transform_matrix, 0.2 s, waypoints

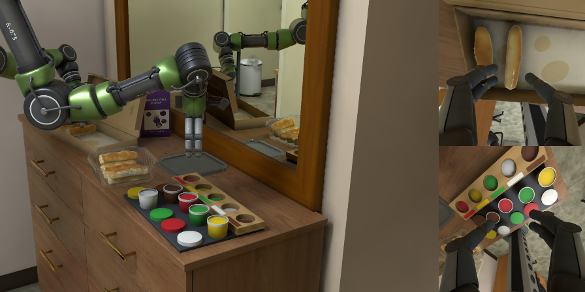R 475 -439 1098, 0 0 -100, -61 -79 0, 58, tips 0 -38 145, 12 37 146, -12 37 146. L 525 339 957, 0 0 -100, 6 -100 0, 45, tips 0 31 146, 12 -31 146, -12 -31 146. Base. Camera -336 -1530 1588, 60 73 -34, 78 -63 2
right matrix: 0.793 -0.609 -0.001 0.475 -0.609 -0.793 -0.001 -0.439 0.000 0.002 -1.000 1.098; gripper: 0.058; thumb: 0.000 -0.038 0.145; index: 0.012 0.037 0.146; middle: -0.012 0.037 0.146
left matrix: 0.998 0.063 -0.001 0.525 0.063 -0.998 0.004 0.339 -0.001 -0.004 -1.000 0.957; gripper: 0.045; thumb: 0.000 0.031 0.146; index: 0.012 -0.031 0.146; middle: -0.012 -0.031 0.146
base: 0.000 0.000 0.000

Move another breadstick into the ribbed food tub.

right matrix: 0.793 -0.609 -0.002 0.475 -0.609 -0.793 -0.001 -0.440 -0.001 0.002 -1.000 1.098; index: 0.012 0.036 0.147; middle: -0.012 0.036 0.147
left matrix: 0.998 0.066 -0.002 0.531 0.066 -0.998 0.004 0.338 -0.001 -0.004 -1.000 0.930; gripper: 0.037; thumb: 0.000 0.026 0.146; index: 0.012 -0.027 0.146; middle: -0.012 -0.028 0.146
base: 0.000 -0.001 0.000
